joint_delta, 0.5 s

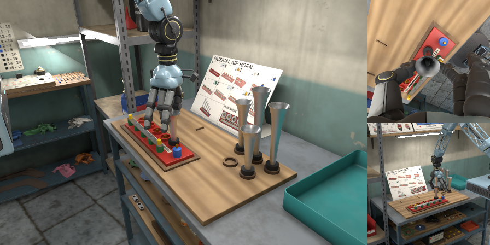R joints -24 41 -11 116 16 25 150, 621 153 164, -1 0 -100, -86 -51 1, 40, tips 0 -38 176, 30 98 175, 0 26 179, -30 102 174. Torso joints 709. Base. Camera 211 -593 523, 48 77 -42, 84 -54 -4

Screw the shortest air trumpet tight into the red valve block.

R504498502501501499498525t500488500i500517490m500518498r500514491 B500500500
